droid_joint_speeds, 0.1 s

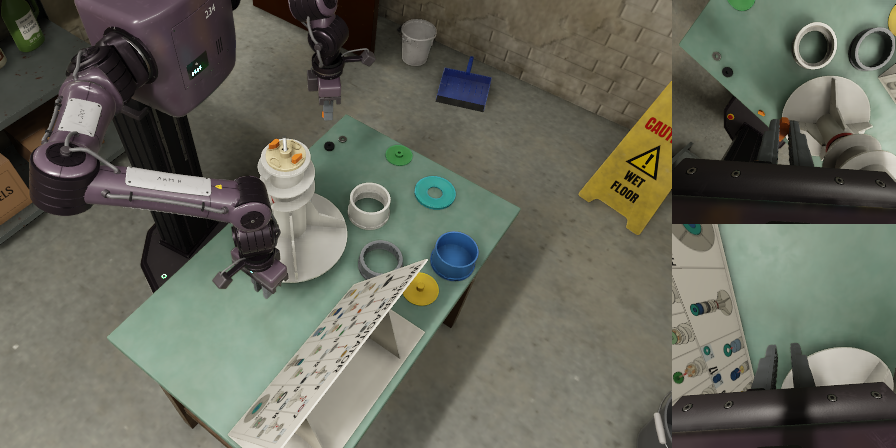R joints 113 56 -129 103 -69 8 53, 468 -318 872, 0 0 -100, -99 17 0, 15. L joints 129 29 -114 120 -70 27 -147, 394 88 1009, 1 0 -100, 56 -83 0, 10. Torso joints 698. Base. Camera 856 -755 1915, -26 52 -82, 88 48 2

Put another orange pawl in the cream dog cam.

[-0.02, -0.01, 0.00, -0.01, 0.02, -0.01, 0.00, 0.86, 0.34, -0.63, 0.19, -0.51, 0.06, 0.61, -0.96, 0.93, 0.007, 0.000, 0.000, 0.00]
